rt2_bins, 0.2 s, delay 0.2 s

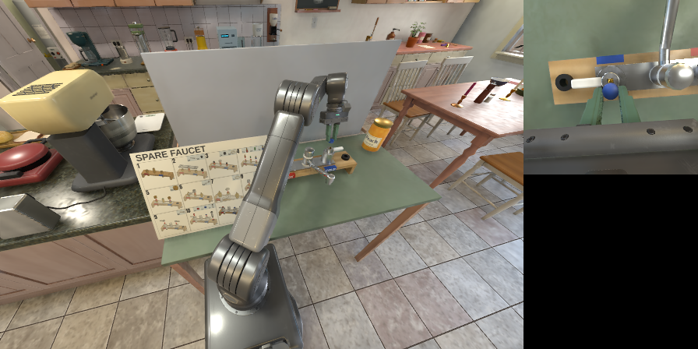R 496 -493 202, -31 0 -95, 0 100 0, 21. Base. Head -14 46. Camera -89 -22 662, 68 -16 -72, -24 -97 0

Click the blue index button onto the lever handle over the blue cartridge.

0 121 129 118 128 128 128 255 128 128 128 128 128
